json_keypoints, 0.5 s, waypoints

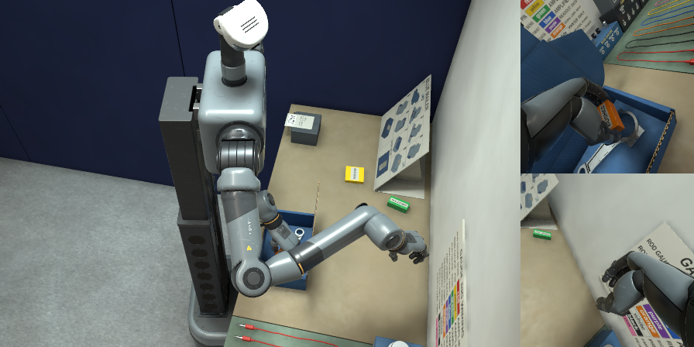R 530 -298 1105, 0 0 -100, 93 38 0, 32, tips 17 23 123, 26 71 125, 6 71 125, -15 71 121. L 194 -188 897, 1 0 -100, -79 61 -1, 55, tips 16 -12 124, 27 -83 125, 6 -83 125, -14 -43 56. Base. Camera 177 -1084 2406, -4 64 -77, 100 3 -2
{"right": {"points": [529.4, -297.7, 1225.0, 505.6, -308.0, 1105.0, 553.4, -288.6, 1105.0], "thumb": [17.3, 22.6, 123.4], "index": [25.7, 70.6, 124.8], "middle": [5.6, 70.6, 124.7], "ring": [-14.8, 71.2, 120.8]}, "left": {"points": [192.2, -187.1, 1016.6, 164.0, -164.9, 896.1, 223.4, -210.5, 897.1], "thumb": [16.3, -11.5, 123.7], "index": [26.8, -83.0, 125.0], "middle": [5.6, -82.8, 124.8], "ring": [-13.5, -42.7, 56.4]}, "base": [0.0, 0.0, 0.000]}

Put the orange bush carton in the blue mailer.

{"right": {"points": [529.4, -298.5, 1224.7, 505.5, -308.7, 1104.7, 553.5, -289.1, 1104.7], "thumb": [17.1, 22.4, 123.6], "index": [25.8, 71.3, 124.8], "middle": [5.6, 71.3, 124.7], "ring": [-15.2, 71.1, 120.8]}, "left": {"points": [192.7, -186.6, 962.6, 170.2, -169.3, 842.2, 217.9, -206.0, 843.1], "thumb": [17.9, -28.5, 121.7], "index": [26.0, -75.3, 124.7], "middle": [5.6, -73.8, 123.4], "ring": [-13.3, -42.8, 56.5]}}
